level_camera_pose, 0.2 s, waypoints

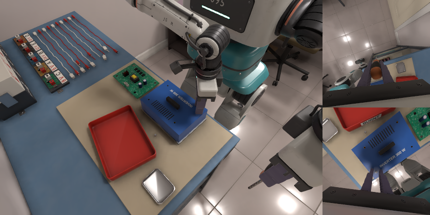R 104 522 360, 0 100 0, 4 0 100, 21. L 195 361 95, 0 100 0, -85 0 -53, 29. Base. Camera 614, -4 82 57, 100 5 0
R526631340500600500504500600021 L549590274500600500415500447029 B500500500

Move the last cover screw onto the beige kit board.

R526631340500600500504500600000 L549590274500600500415500447000
